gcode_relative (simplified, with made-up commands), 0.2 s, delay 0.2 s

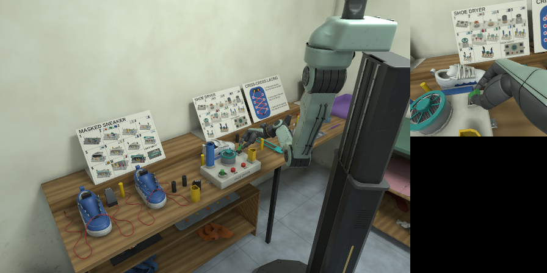R 316 -512 113, 63 23 -74, 37 -93 1, 5, tips 20 38 149, 21 72 150, 8 52 78, -13 50 70. Base. Camera 378 956 952, 10 -88 -47, -99 -11 -1

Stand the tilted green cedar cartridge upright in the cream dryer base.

G91 G1 X3.5 Y2.4 Z1.0 A-2.9 B7.4 C-0.1 S0.0
M100 (middle) 0.0 0.8 -1.5
M100 (ring) 0.0 0.8 -1.0
